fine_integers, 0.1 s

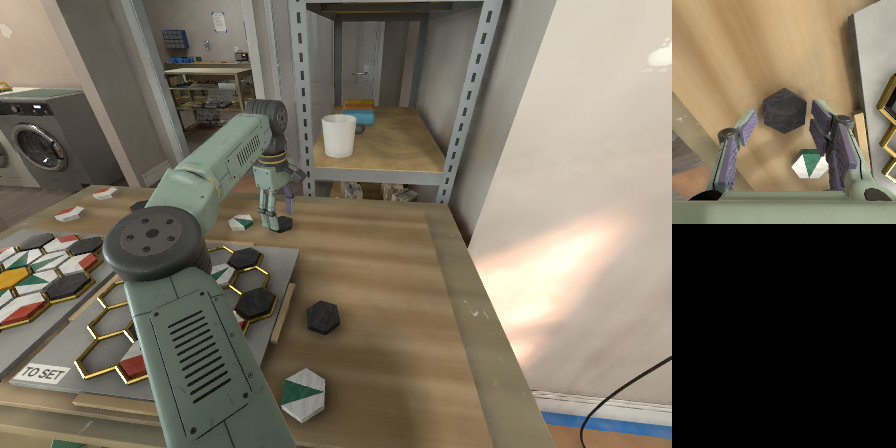R 812 244 47, 0 0 -100, -94 35 0, 68. Base. Head 8 35. Camera 243 13 431, 81 12 -57, 15 -99 0
81185,24436,4692,-17926,25738,-21,6792,0,0,0,1471,6046

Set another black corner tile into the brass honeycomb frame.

81158,24490,3759,-17939,25732,-33,6793,-17,-3,0,1471,6046
